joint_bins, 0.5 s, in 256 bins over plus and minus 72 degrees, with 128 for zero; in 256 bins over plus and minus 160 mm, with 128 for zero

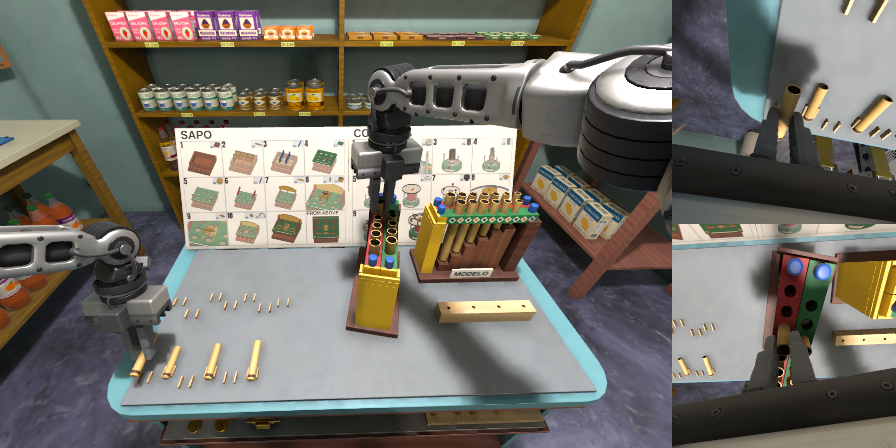R joints 103 7 -116 48 -64 81 24, 583 -85 232, 0 0 -100, 21 -98 0, 14. L joints 90 55 -122 89 -79 73 -150, 381 342 56, -32 0 -95, 2 -100 0, 13. Torso joints 477. Base. Head 0 39. Camera 126 0 552, 78 0 -63, 0 -100 0

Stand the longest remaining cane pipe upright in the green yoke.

126 128 126 129 128 124 128 66 145 127 130 167 102 121 166 22 126 128 128 128 128 128
